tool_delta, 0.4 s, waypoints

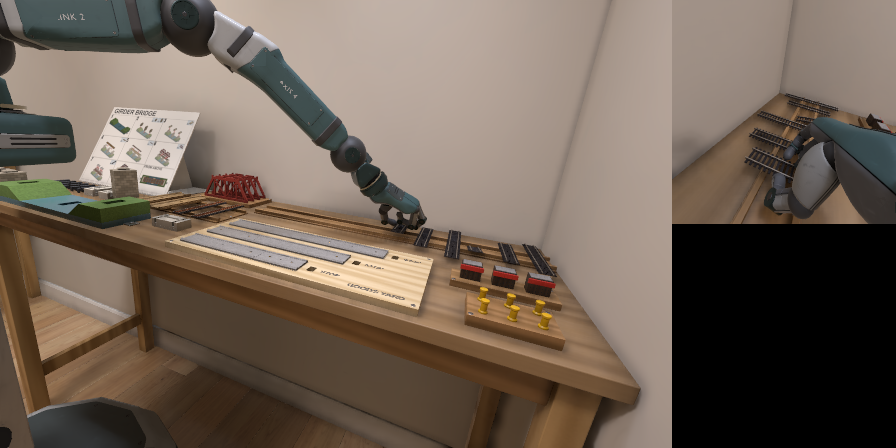R 179 203 724, 20 86 47, 92 0 -38, 14, tips 17 26 107, 17 66 108, 7 44 66. Base. Camera 226, 2 27 96, 100 -8 0

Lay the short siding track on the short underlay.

R505466452502486483486t500502499i500496498m500500499 B500500500
